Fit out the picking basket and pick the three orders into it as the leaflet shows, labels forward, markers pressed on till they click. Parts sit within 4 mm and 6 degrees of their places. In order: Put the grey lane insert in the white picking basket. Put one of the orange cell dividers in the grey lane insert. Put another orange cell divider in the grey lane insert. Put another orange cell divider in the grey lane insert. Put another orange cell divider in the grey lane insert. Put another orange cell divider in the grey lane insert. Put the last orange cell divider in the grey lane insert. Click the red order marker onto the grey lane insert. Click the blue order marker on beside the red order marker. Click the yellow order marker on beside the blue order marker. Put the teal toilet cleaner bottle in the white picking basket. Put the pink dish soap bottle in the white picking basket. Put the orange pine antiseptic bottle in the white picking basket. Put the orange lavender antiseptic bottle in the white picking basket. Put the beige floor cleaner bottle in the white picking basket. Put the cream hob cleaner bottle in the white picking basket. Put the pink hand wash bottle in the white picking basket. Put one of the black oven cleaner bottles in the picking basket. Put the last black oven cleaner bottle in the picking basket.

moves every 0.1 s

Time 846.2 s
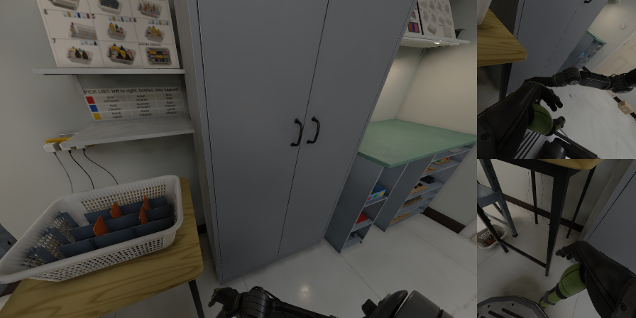C529 R483686302466589471451510587096t515490624i521598626m504603625r487604621l472603603e583629271 L476642263586545474481482404017t515470624i523438625m506437625r490459566l479461560e418627178 E471529

R479486479501496500500 L491546475491489508500
R481487481501496500500 L492545476492489509500
R483489483500496500500e490505499 L492546476491489509500
R486491486 L492546476491488508500
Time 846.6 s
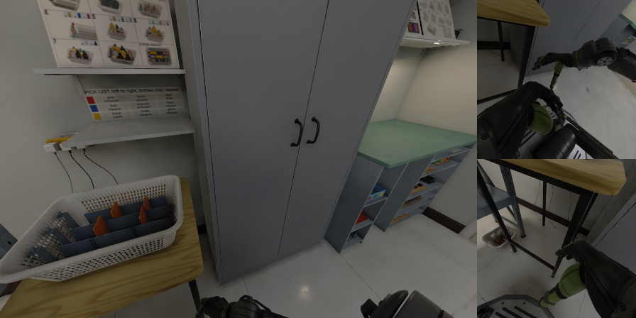C529 R475681293468590470446509584096t515490624i521598626m504603625r487604621l472603603e578632270 L473663253583552483501467405017t515470624i523438625m506437625r490459566l479461560e423621164 E471529

R490493491500498500500 L492545477491488508500
R495496495 L492545477491489509500
L492545476491489509500
L493546476491489508500e525498486
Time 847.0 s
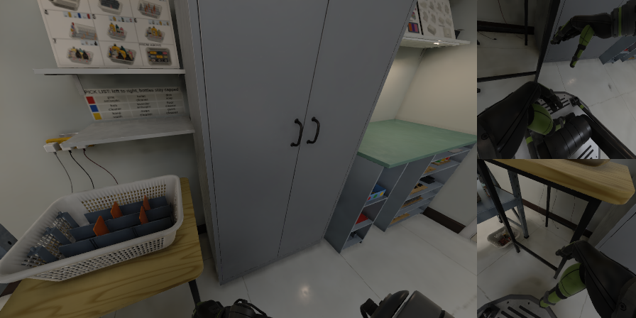C529 R472679290469590469444509583096t515490624i521599626m504603625r487604621l472603603e576633269 L469683242579561489522456413017t515470624i523438625m506437625r490459566l479461560e430618155 E471529

L493545477491488508500
R500500501 L492545476491488509500
L493545476491489508500
L493546476491489508500
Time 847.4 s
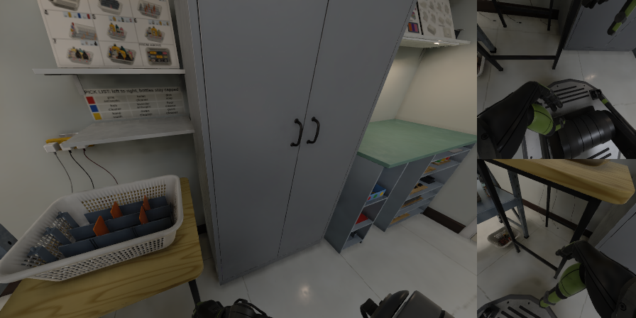C529 R472679290469590469444509583096t515490624i521599626m504603625r487604621l472603603e576633269 L465704232573568494542449425017t515470624i523438625m506437625r490459566l479461560e441619152 E471529

L492546477491489509500
L492545477491488509500
L493544477491488509500
L493544477491489508500
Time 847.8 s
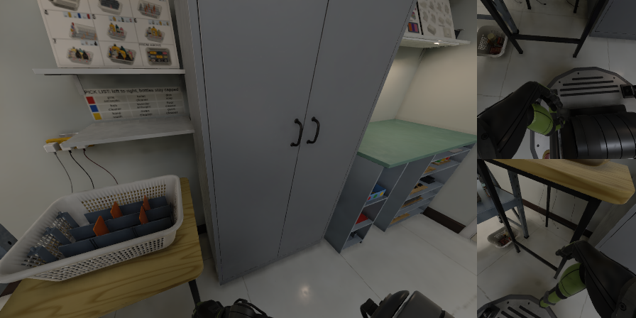C529 R472679291469590469444509583096t515490624i521599626m504603625r487604621l472603603e576633269 L462725221565576497561446441017t515470624i523438625m506437625r490459566l479461560e454622155 E471529

L493542479492490508500
L494535483493491507500
L497526487494493505500
L498513494
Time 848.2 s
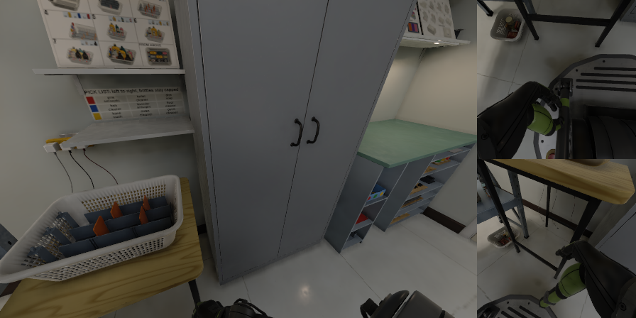C529 R472679291469590469444509583096t515490624i521599626m504603625r487604621l472603603e576633269 L459741213558581497572447456017t515470624i523438625m506437625r490459566l479461560e462627163 E471529

hold
L499500500500500501500
hold
hold
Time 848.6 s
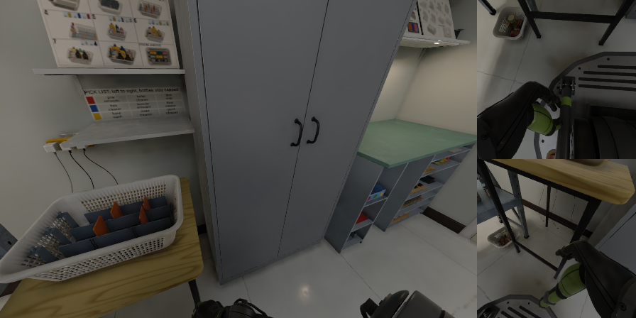C529 R472679291469590469444509583096t515490624i521599626m504603625r487604621l472603603e576633269 L459742213557582497573448457017t515470624i523438625m506437625r490459566l479461560e463627163 E471529

L500499501
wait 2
R499500501
hold
R500500501
R500500501
hold
B500500501
B499501505
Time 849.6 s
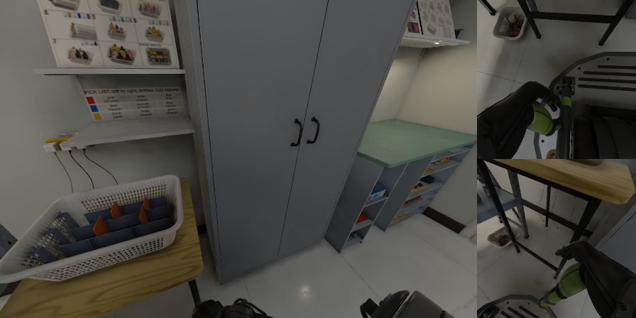C529 R472679291469590469444509583096t515490624i521599626m504603625r487604621l472603603e576633269 L459742213557582497573448457017t515470624i523438625m506437625r490459566l479461560e463627164 E471529

B499503510
B498506515
B497507521
B496509527
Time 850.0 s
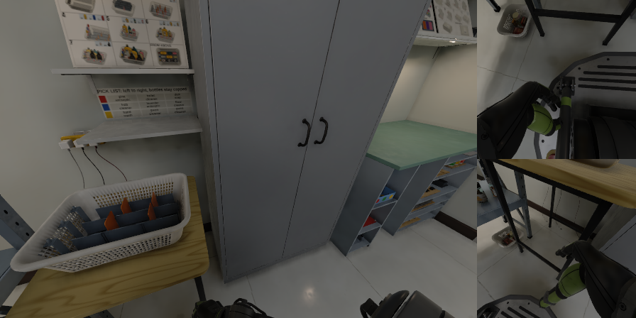C529 R472679291469590469444509583096t515490624i521599626m504603625r487604621l472603603e576633269 L459742213557582497573448457017t515470624i523438625m506437625r490459566l479461560e463627163 E471529

B496510531
B495511536
B494513541
B494515545
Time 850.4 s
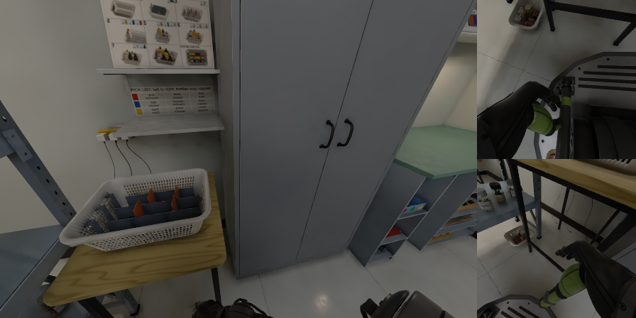C529 R472679291469590469444509583096t515490624i521599626m504603625r487604621l472603603e575633269 L459742213557582497573448457017t515470624i523438625m506437625r490459566l479461560e463627163 E471529

B493516549
B492517554
B492518558
B491520562
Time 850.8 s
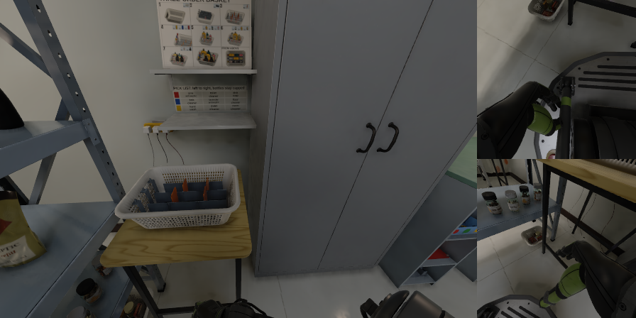C529 R472679291469590469444509583096t515490624i521599626m504603625r487604621l472603603e575633269 L459742213557582497573448457017t515470624i523438625m506437625r490459566l479461560e463627163 E471529

B490521565
B490522569
B490523571
B489523574
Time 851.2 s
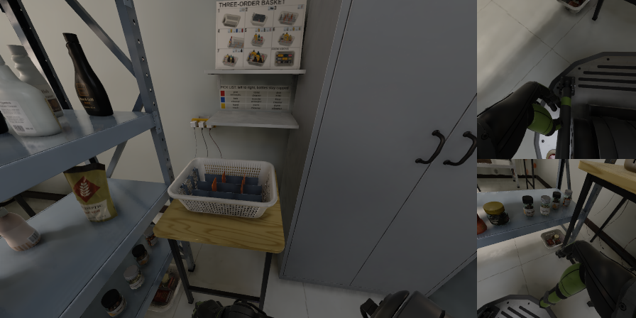C529 R472679291469590469444509583096t515490624i521599626m504603625r487604621l472603603e576633269 L459742213557582497573448457017t515470624i523438625m506437625r490459566l479461560e463627163 E471529

B488524577
B488525579
B488526581
B487526582
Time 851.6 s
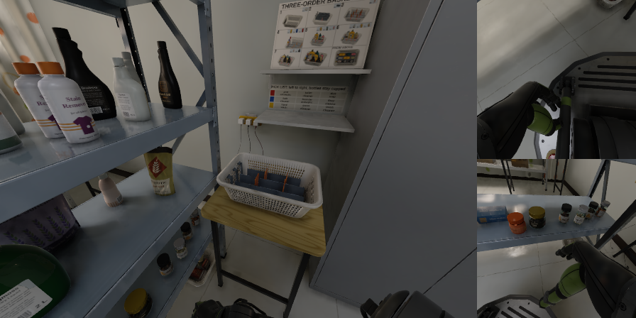C529 R472679291469590469444509583096t515490624i521599626m504603625r487604621l472603603e576633269 L459742213557582497573448457017t515470624i523438625m506437625r490459566l479461560e463627163 E471529

B487526584
B487526584
B487526583
B487527584
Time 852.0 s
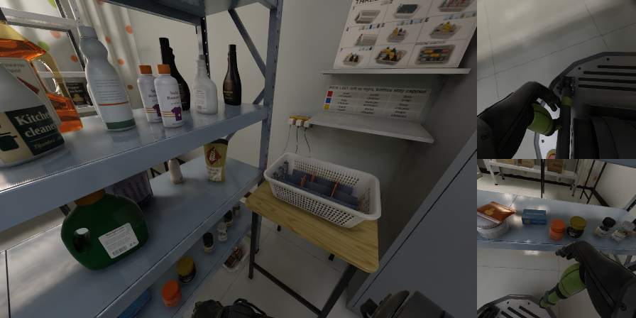C529 R472679291469590469444509583096t515490624i521599626m504603625r487604621l472603603e576633269 L459742213557582497573447457017t515470624i523438625m506437625r490459566l479461560e463627163 E471529

B487527585
B488527585
B488526583
B487526582
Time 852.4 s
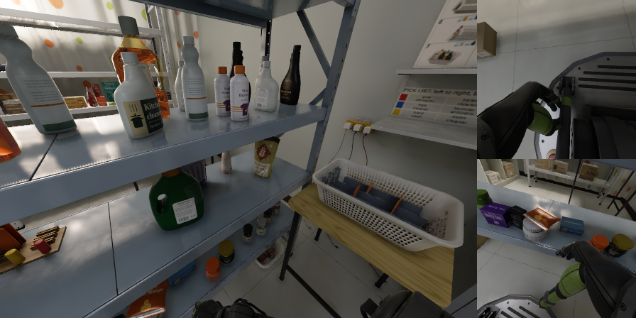C529 R472679291469590469444509583096t515490624i521599626m504603625r487604621l472603603e576633269 L459742213557582497573447457017t515470624i523438625m506437625r490459566l479461560e463627163 E471529

B487525581
B488524578
B489524576
B489524575
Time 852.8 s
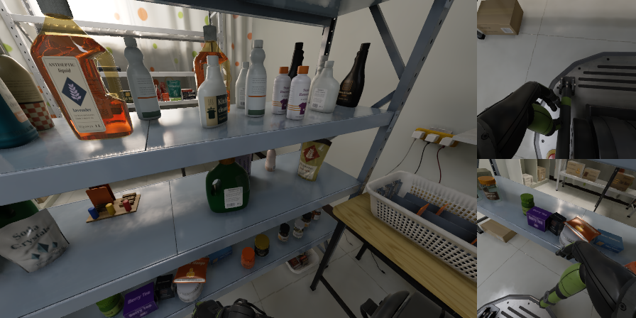C529 R472679291469590469444509583096t515490624i521599626m504603625r487604621l472603603e576633269 L459742213557582497573448457017t515470624i523438625m506437625r490459566l479461560e463627163 E471529

B489523572
B490521567
B491520564
B491519560
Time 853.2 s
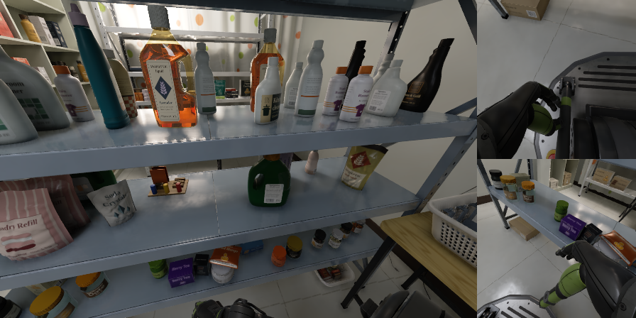C529 R472679291469590469444509583096t515490624i521599626m504603625r487604621l472603603e576633269 L459742213557582497573448457017t515470624i523438625m506437625r490459566l479461560e463627164 E471529

B492519557
B493517553
B493515549
B493514544
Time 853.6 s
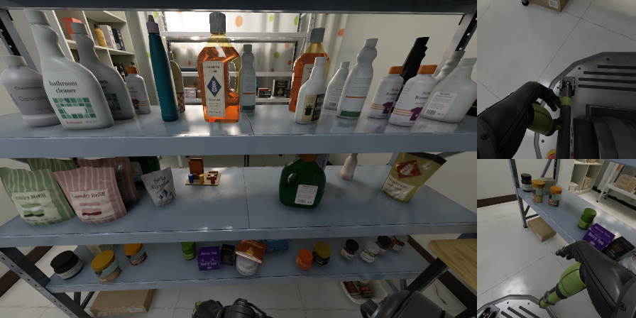C529 R472679291469590469444509583096t515490624i521599626m504603625r487604621l472603603e576633269 L459742213557582497573447457017t515470624i523438625m506437625r490459566l479461560e464627163 E471529

B494513539
B495511535
B496510530
B497508525
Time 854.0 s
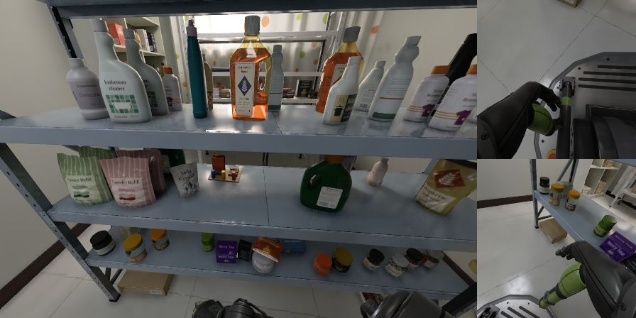C529 R472679291469590469444509583096t515490624i521598626m504603625r487604621l472603603e576633269 L459742213557582497573448457017t515470624i523438625m506437625r490459566l479461560e463627164 E471529

B498506519
B498505514
B499503509
hold
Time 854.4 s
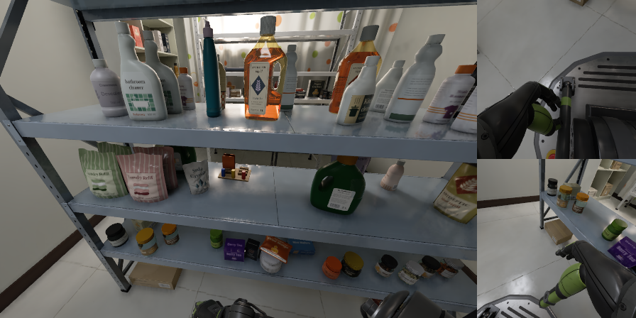C529 R472679291469590469444509583096t515490624i521599626m504603625r487604621l472603603e576633269 L459742213557582497573448457017t515470624i523438625m506437625r490459566l479461560e463627164 E471529

hold
hold
hold
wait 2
Ri501505499r500493501l500499501
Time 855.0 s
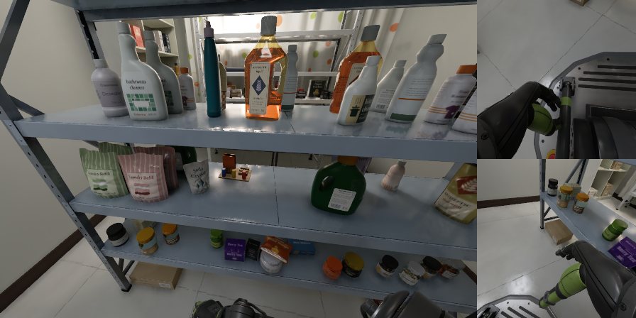C529 R472679291469590469444509583096t515490624i521598626m504603625r487604621l472603603e576633269 L459742213557582497573448457017t515470624i523438625m506437625r490459566l479461560e463627164 E471529

Rt500499500i502506498m501501500r500466496l502484506
Rt500498499i502506498m502502500r501444476l506452499
Ri502504499m502503500r502448451l507439473
Rr504472451l504457453
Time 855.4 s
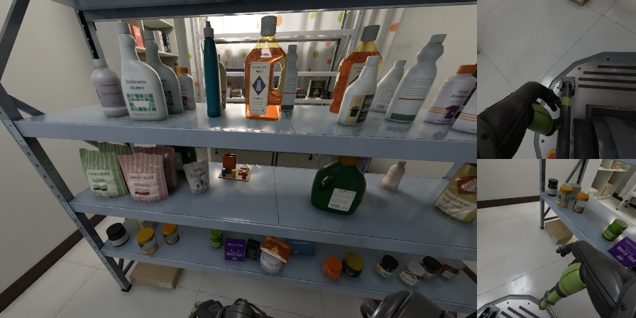C529 R472679291469590469444509583096t515488623i523605624m506605626r489547597l476552602e576633269 L459742213557582497573448457017t515470624i523438625m506437625r490459566l479461560e463627163 E471529

Rr502493470l503486461
Rl501500482
Rr500500498l500501493
Rr500500499l500501497
